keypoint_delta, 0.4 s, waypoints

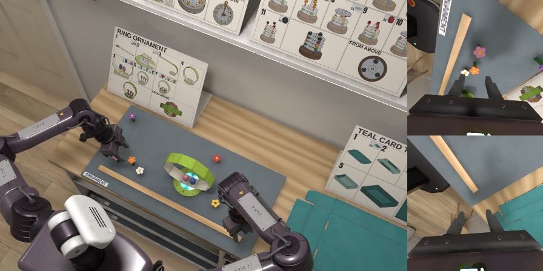R 120 1471 432, 14 97 -22, 84 0 54, 50. L -313 1488 753, 34 94 -3, 11 0 99, 48. Base. Camera 2398, -1 87 48, 100 1 0

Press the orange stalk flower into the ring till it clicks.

R500500500 L507522499500501492500501504 B500500500
